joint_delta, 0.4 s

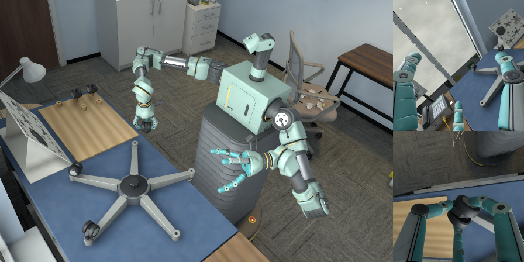R joints 91 55 -92 116 138 -123 52, 402 -299 129, -16 -11 -98, 62 77 -19, 39, tips 0 -19 144, 28 15 146, -28 15 146. L joints 24 54 7 144 -144 71 -85, 477 249 366, 88 -47 -8, -47 -88 -4, 142, tips 0 82 147, 71 -41 147, -71 -41 147. Torso joints 338. Base. Camera 1095 681 1172, -55 -51 -66, -75 65 12

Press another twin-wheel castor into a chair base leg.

R465399551505547493310485t500520490i467483481m533484481 L500500501500500500500500m500500500 B500500500
